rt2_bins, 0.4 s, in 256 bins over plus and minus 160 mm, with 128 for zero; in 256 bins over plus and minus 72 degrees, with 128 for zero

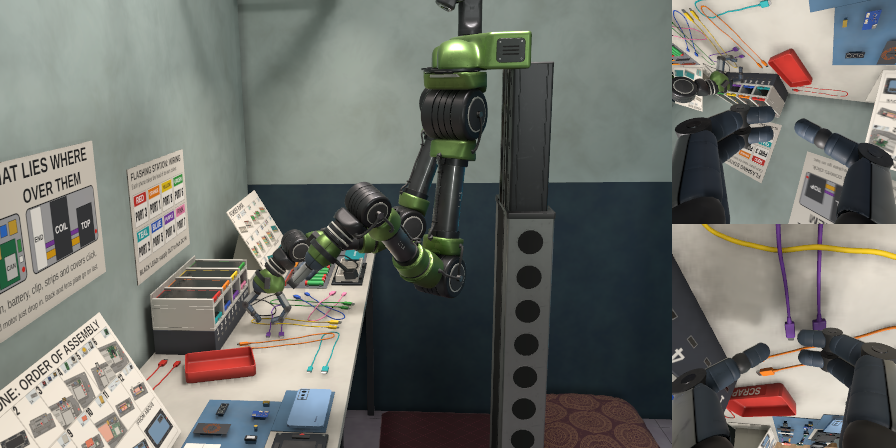R 587 67 38, 7 21 -97, -99 -7 -9, 27, tips 0 -23 130, 12 21 131, -12 21 131. L 422 451 292, 57 -46 -68, 40 88 -26, 20, tips 0 19 129, 12 -17 130, -12 -17 130. Base. Camera 180 1829 735, 11 -97 -23, -99 -11 -3

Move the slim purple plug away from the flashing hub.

0 128 128 108 128 128 128 192 128 128 128 128 128 128 128 128 128 128 128 128 128 128 128 214 128 128 128 128 128 128 128 128 128 128 128 128
